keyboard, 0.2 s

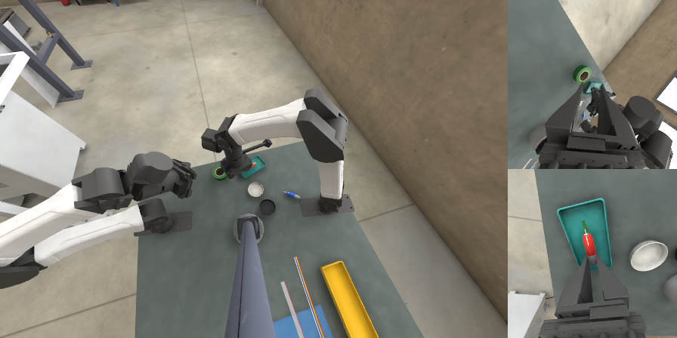R -28 602 336, 2 100 -1, 59 -2 -80, 14. L -230 502 278, 41 71 57, 35 -70 62, 30. Camera 627, 0 88 48, 100 0 0

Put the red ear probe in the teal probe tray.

R> f5 x4
